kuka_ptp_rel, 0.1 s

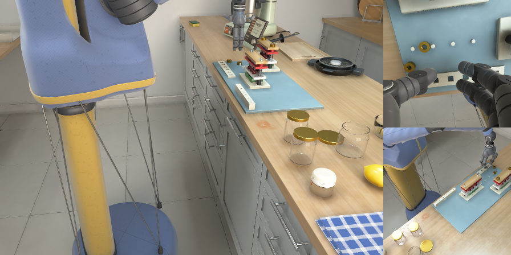R joints 116 -6 -124 88 -56 27 -59, 749 203 1055, 0 -2 -100, -45 -89 2, 31, tips 0 -27 176, 15 26 178, -15 26 178. Torso joints 777. Base. Camera -206 -1273 1518, 37 79 -48, 91 -42 0

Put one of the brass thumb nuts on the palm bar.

PTP_REL {A1 -2.50, A2 -1.81, A3 1.04, A4 -3.46, A5 -1.58, A6 -0.66, A7 -9.18}
